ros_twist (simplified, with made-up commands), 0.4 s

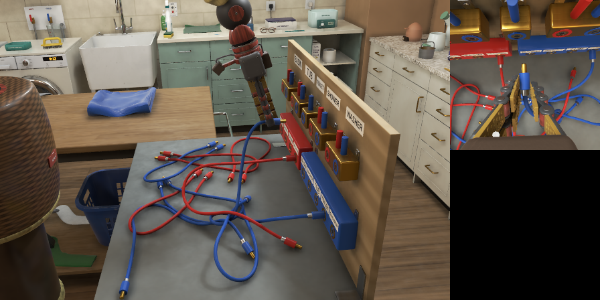R 770 -1 267, 30 -2 -95, -2 -100 1, 16. Base. Camera 593 -994 664, 5 90 -44, 100 -8 -4

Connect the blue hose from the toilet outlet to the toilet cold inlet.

twist: {linear: {x: 0.029, y: 0.021, z: 0.009}, angular: {x: 0.00, y: 0.00, z: 0.05}}
gripper: {position: 0.000}
cmd_vel: {linear: {x: 0.000, y: 0.000}, angular: {z: 0.000}}
